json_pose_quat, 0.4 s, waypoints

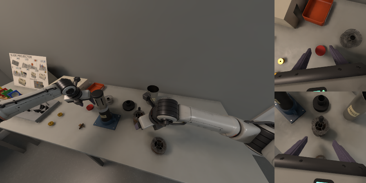R 420 -7 91, 33 20 -92, 52 -85 0, 102. L 548 413 52, 39 13 -91, 33 -95 0, 74. Base. Head 7 41. Camera 154 10 554, 75 9 -66, 12 -99 0
{"right": {"position": [0.420, -0.007, 0.091], "rotation": [0.054, -0.943, -0.265, -0.191], "gripper": 0.102}, "left": {"position": [0.548, 0.413, 0.052], "rotation": [0.034, -0.964, -0.162, -0.206], "gripper": 0.074}, "base": [0.000, 0.000, 0.000], "head": [0.116, 0.722]}

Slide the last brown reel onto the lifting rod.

{"right": {"position": [0.342, -0.082, 0.072], "rotation": [0.048, -0.952, -0.243, -0.180]}}
